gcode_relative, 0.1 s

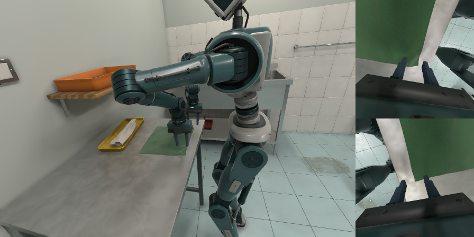R 260 -112 871, 6 0 -100, 100 3 6, 46. L 268 116 869, -3 0 -100, -100 -4 3, 40. Base. Camera 55 773 1330, 29 -86 -42, -96 -27 -10

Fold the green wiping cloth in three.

T1 G91 G1 X2.3 Y0.4 Z2.5 A0.0 B0.7 C0.0 S45.5
T2 G91 G1 X0.4 Y0.5 Z3.0 A0.0 B-0.3 C0.0 S39.8
